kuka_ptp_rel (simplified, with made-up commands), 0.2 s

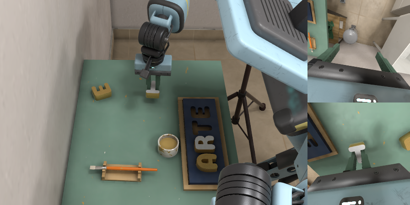R joints 139 45 -107 111 -82 81 -21, 488 -209 55, -1 -1 -100, 100 -8 -1, 15. L joints 35 122 20 94 125 -105 15, 395 477 330, 0 0 -100, 0 100 0, 110. Torso joints 299. Base. Camera 525 749 1016, -3 -68 -73, -100 2 2

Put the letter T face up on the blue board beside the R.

R: PTP_REL {A1 2.12, A2 -1.10, A3 0.71, A4 3.08, A5 1.95, A6 0.55, A7 14.19}
R: GRIP(15.0)
